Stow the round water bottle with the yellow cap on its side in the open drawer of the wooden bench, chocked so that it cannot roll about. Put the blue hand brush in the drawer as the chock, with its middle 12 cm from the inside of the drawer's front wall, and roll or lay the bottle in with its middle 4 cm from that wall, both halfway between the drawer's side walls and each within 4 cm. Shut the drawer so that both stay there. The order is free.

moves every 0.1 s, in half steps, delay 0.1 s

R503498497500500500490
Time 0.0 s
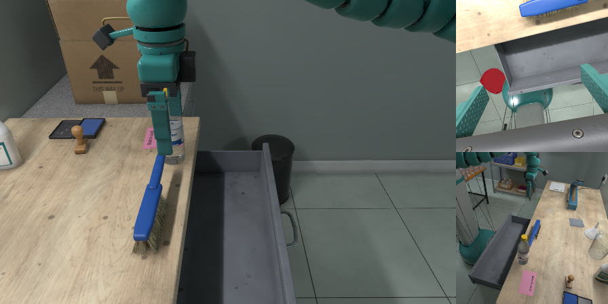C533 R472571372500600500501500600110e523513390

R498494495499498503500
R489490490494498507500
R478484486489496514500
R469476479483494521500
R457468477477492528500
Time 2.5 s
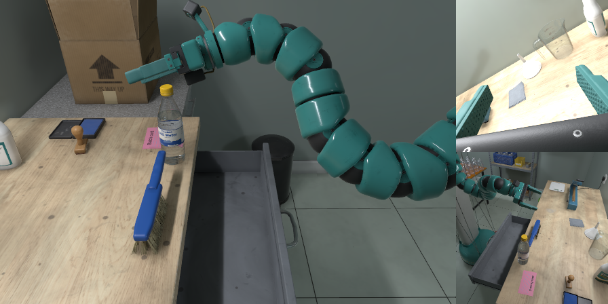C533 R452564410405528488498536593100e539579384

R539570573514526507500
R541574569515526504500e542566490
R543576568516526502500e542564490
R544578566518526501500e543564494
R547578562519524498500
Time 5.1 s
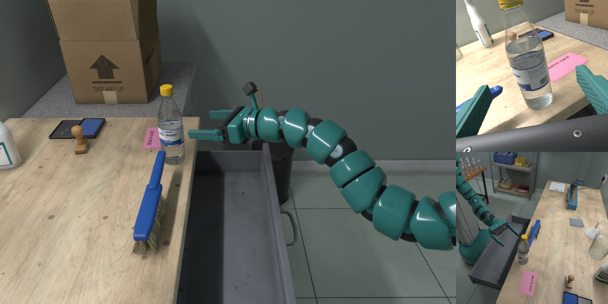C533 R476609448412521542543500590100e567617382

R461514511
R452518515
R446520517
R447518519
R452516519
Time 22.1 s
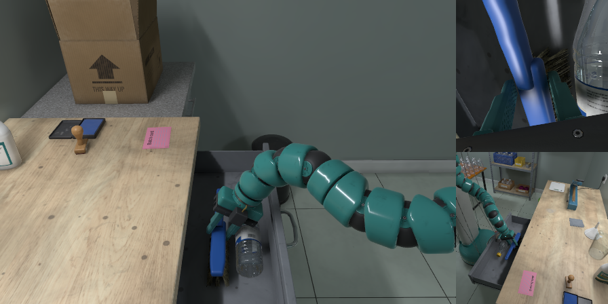C533 R486668411450587500587550499038e555610369

hold
hold
hold
R504496498
R505492498
R510482498
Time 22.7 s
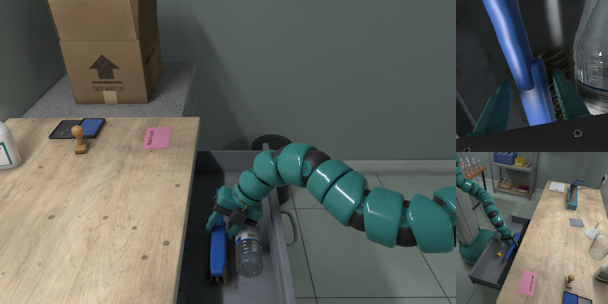C533 R487667411450587500587550499048e555609368

R516472497501500502500
R525462498500500504500e507482482
R531454495500500509500
R532446499501502517500
R534446498502502525500
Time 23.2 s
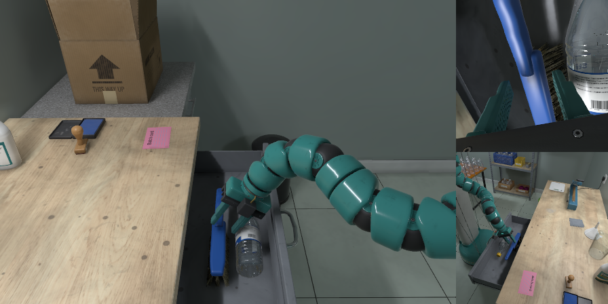C533 R491659411447585501585553499048e557606365

R535448500503502531500
R538450501503504536500e554512474
R539452498504504538500e562524477
R543456498504502540500e562524477
R551462502503502540500e564530483
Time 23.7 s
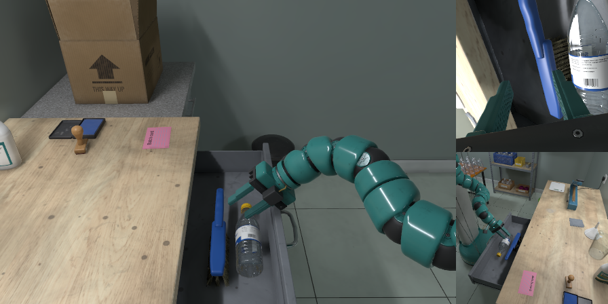C533 R502645412423563505563577499048e573609356

R556470499503504540500e558528479
R561476499504504538500e545520478
R568484501504502533500e537520484
R568492501502502530500e530528493
R564502502501502522500e517522499
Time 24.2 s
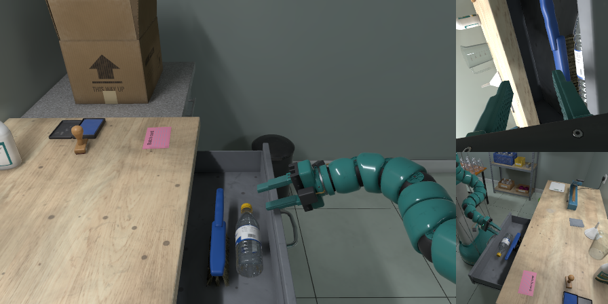C533 R518639412406534508534594500048e585615352

R561512499500500515500e510520502
R557514501501500513500e512528508
R554526498500500509500e521540508
R552538499500500504500e529546507
R551546497500498504500e540550506
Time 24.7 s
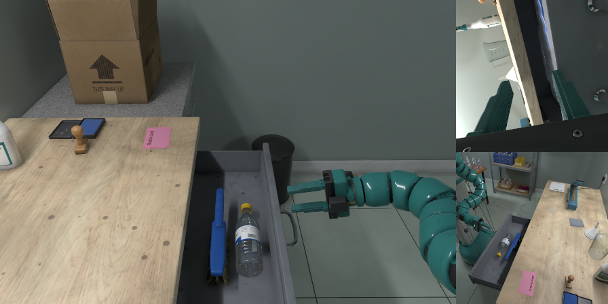C533 R533643413403522510522597500048e590624352

R543558498e561554504
R530572500e579556500
R512574501500500500500e561544504
R489566500
R472548501
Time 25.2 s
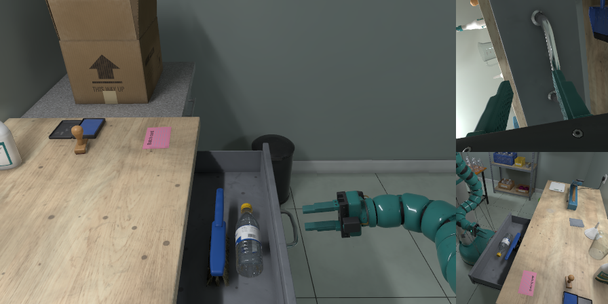C533 R540660413402520509520598500048e603636354

R466530502
R469514498
R479506498
R491502500
R497500499
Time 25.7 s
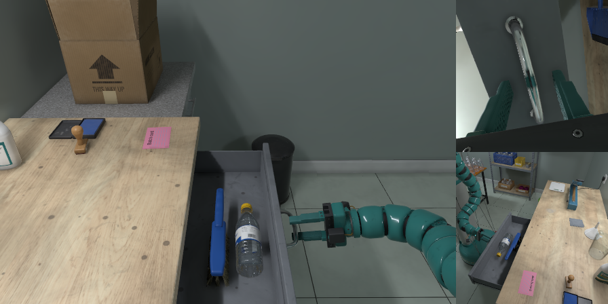C533 R533666414402520509520598500048e601637355

hold
hold
R501498497500500500460
R501498497500500500460
R501498497500500500460
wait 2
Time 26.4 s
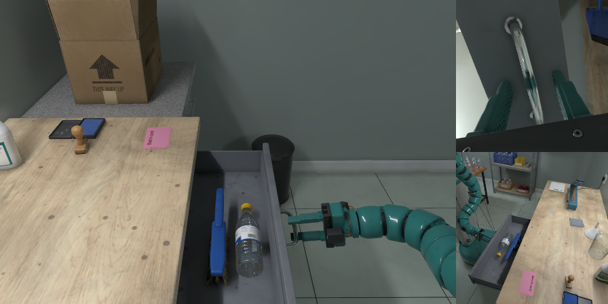C533 R533666414403521509521598500032e601636355

R502500499500500500468
hold
hold
hold
hold
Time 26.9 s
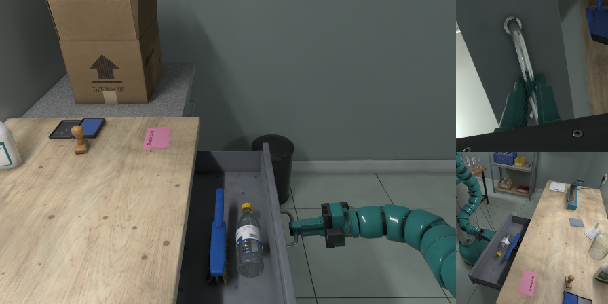C533 R533666414403521509521598499011e601637355

hold
R497498499
R494498501
R485498500
R476498500
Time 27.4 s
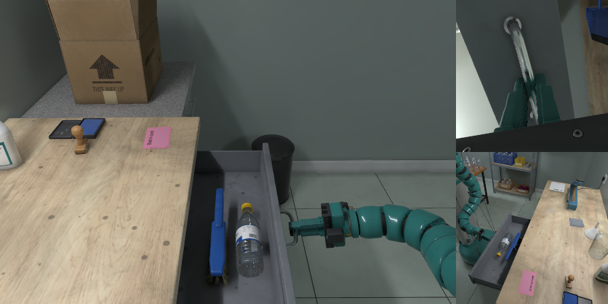C533 R532666414403521509521598499011e601636355

R465498500
R459498501
R450498500
R445498500
R437498501
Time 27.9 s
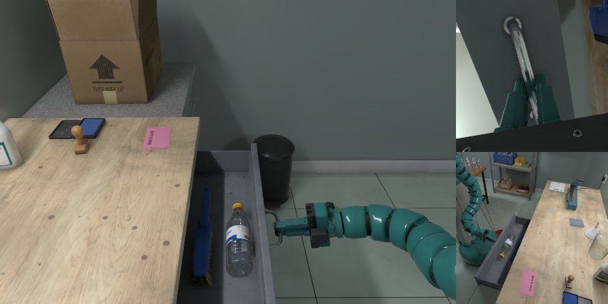C533 R522666414403521510521598499011e596635356

R430498500
R424498501
R422498502
R426498502
R429498503
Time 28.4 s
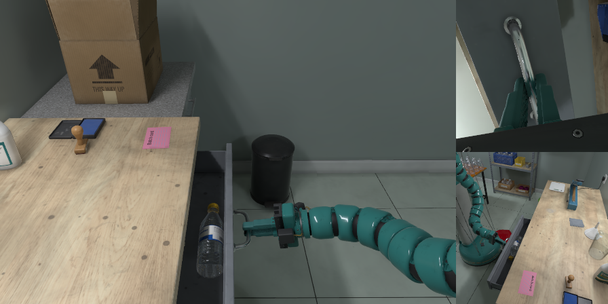C533 R499666414403521510521598499011e584633360

R434498503
R437498501
R442498502
R446498502
R451498502
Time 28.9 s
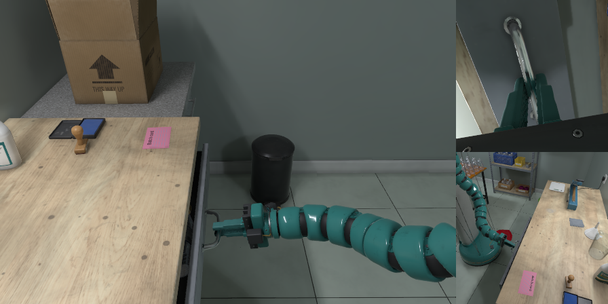C533 R482666414403521510521598499011e575632366

R455498502
R458498503
R461498502
R464498503
R469498503
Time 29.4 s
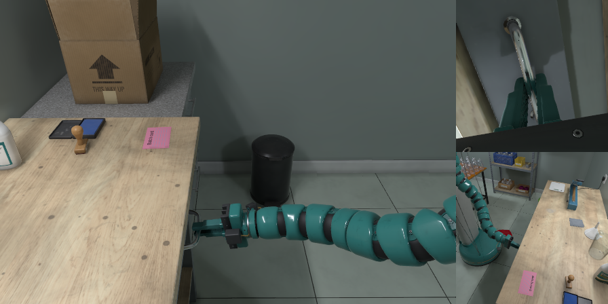C533 R471666414403521510521598499011e570630371

R473498503
R477498503
R482498504
R488498503
R495498502
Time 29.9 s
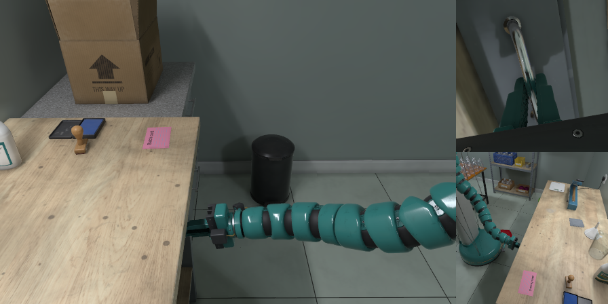C533 R463666414403521509521598499011e565629377

R493498503
R491498504
R486498504
hold
hold
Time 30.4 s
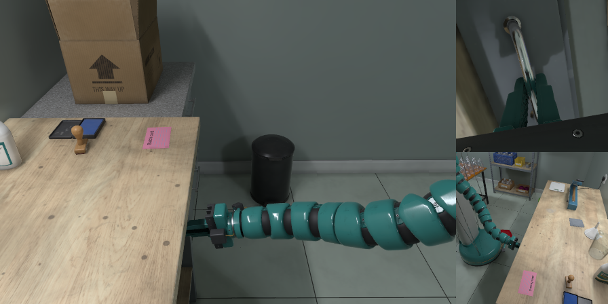C533 R463666414403521509521598499011e565629378

R488498503503500501540
R491498504503500501540
R493498503502500499540
R495498502502500499540
R499498503503500501537
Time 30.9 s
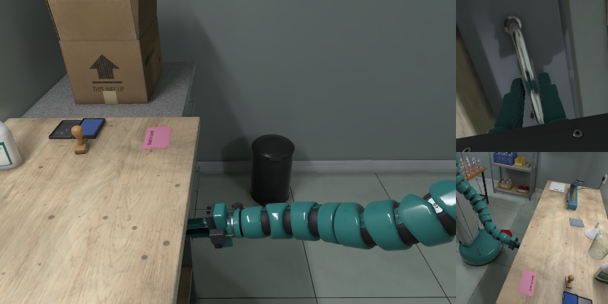C533 R462666414403521509521598499030e565629378

R509498500
R516494497
R524492496
R540488496
R553482492e519498454
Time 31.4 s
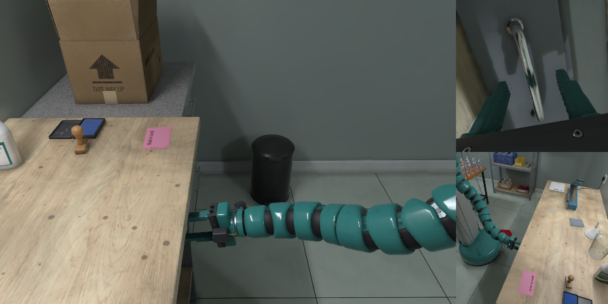C533 R465666414403521509521598500056e566629376

R571474493
R583468490
R580466489
R568464492
R550472493
